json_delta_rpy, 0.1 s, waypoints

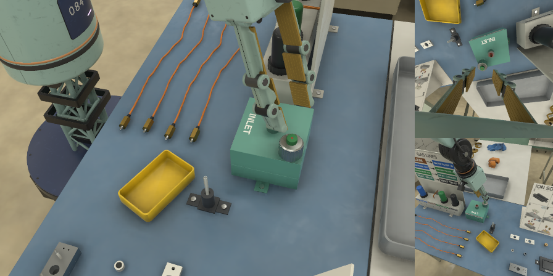R 730 -337 173, 32 -15 -94, 43 90 0, 56. Camera 785 -800 646, -25 59 -76, 95 30 -7

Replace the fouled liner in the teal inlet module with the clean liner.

{"arm": {"position": {"x": -14.3, "y": 19.9, "z": -5.7}, "rotation": {"roll": -5.5, "pitch": -11.3, "yaw": 1.4}, "grip": 0.11}}
